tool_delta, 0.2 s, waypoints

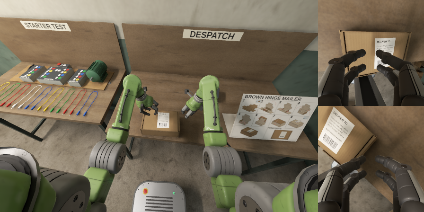R 175 609 410, -18 98 6, 78 11 62, 17, tips 18 -17 147, 18 16 147, -18 18 147, -18 -18 147. L -45 608 423, 30 95 6, 95 -30 -8, 20, tips 18 17 146, 18 -19 147, -18 -18 147, -18 21 146. Base. Camera 1562, 0 80 61, 100 0 0

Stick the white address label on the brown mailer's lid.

R510481512512502528491t500505500i500494500m500494500r500505500 L480520518494494500491t500495500i500505500m500506500r500496500
